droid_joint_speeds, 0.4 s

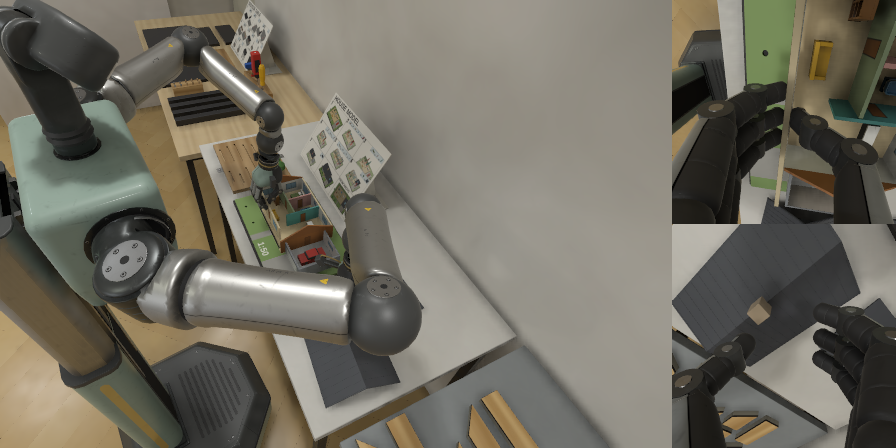R joints 106 50 -118 117 -71 2 113, 462 -261 161, 0 0 -100, 75 66 0, 49, tips 0 -34 145, 23 32 146, 0 33 147, -23 33 147. L joints 100 36 -118 110 -71 5 -26, 453 199 119, -11 5 -99, 99 -12 -11, 0, tips 0 12 144, 23 -5 147, 0 -6 146, -23 -6 147. Torso joints 810. Base. Camera 102 -643 995, 41 54 -73, 83 -55 7

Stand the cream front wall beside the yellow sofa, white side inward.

[0.00, 0.00, 0.00, 0.00, 0.00, 0.00, 0.00, 0.61, 0.000, 0.000, 0.000, 0.000, 0.000, 0.000, 0.000, 0.000, 0.000, 0.000, 0.000, 0.000, -0.04, -0.02, 0.00, -0.01, 0.02, -0.03, 0.01, 1.00, 0.000, 0.000, 0.000, 0.000, 0.000, 0.000, 0.000, 0.000, 0.000, 0.000, 0.000, 0.000, 0.000, 0.000, 0.000, 0.000]
